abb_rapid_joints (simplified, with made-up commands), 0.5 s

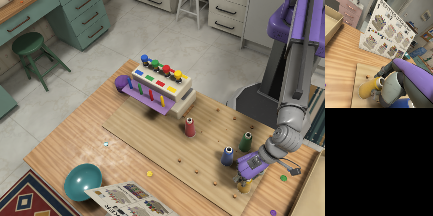R joints -19 88 249 -30 -64 56, 857 204 102, 0 0 -100, 88 -48 0, 28, tips 14 24 122, 24 66 123, 6 68 122, -8 28 68, -17 30 58. Torso joints 693. Base. Camera 1230 266 1037, -37 -45 -81, -65 75 -11
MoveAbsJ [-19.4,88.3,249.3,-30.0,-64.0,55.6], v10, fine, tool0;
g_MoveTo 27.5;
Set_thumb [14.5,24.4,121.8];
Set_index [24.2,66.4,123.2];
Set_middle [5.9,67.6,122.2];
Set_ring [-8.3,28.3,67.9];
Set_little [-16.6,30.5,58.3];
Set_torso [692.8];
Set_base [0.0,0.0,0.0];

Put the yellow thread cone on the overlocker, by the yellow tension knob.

MoveAbsJ [-19.0,91.7,246.4,-29.0,-66.8,53.4], v80, fine, tool0;
g_MoveTo 12.6;
Set_thumb [17.5,46.7,114.7];
Set_index [22.1,52.7,120.0];
Set_middle [5.8,58.6,119.2];
Set_ring [-8.3,28.5,64.3];
Set_little [-16.3,30.6,57.7];
Set_base [0.0,0.2,0.0];
